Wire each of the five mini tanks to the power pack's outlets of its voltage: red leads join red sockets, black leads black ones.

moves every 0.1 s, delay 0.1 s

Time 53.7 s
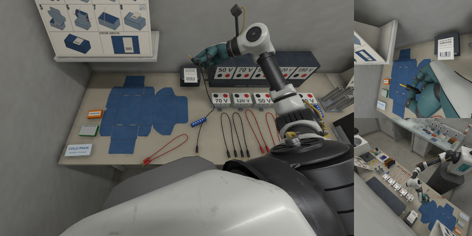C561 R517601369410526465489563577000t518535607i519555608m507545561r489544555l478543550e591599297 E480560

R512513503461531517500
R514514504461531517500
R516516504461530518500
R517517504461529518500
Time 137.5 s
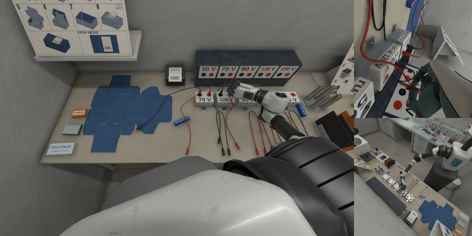C561 R575653384487534593401493488000t517536607i519556609m507546562r490544555l477543550e597608271 E480560

R498518502
R499511500
R499506499
R499504499
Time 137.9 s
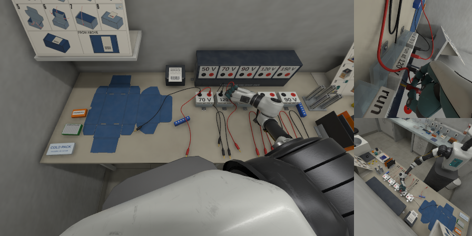C561 R575658384486534593401492488000t517536606i519556609m507546562r490544555l477543550e593611273 E480560

Rt503519488i503481485m500499501l501499501
Rt504522486i504478483
Rt504524483i505476480
Rt505527480i506474477
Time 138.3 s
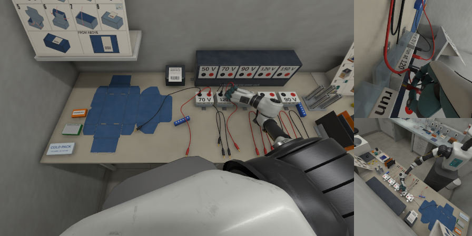C561 R575659384486534593401492488000t517536606i519556609m507545563r490544555l478542551e592611274 E480560

Rt506529477i507472474
R499502500499500501500t506530476i507471472
R499507500499500503500i508471472
R499510500499501505500
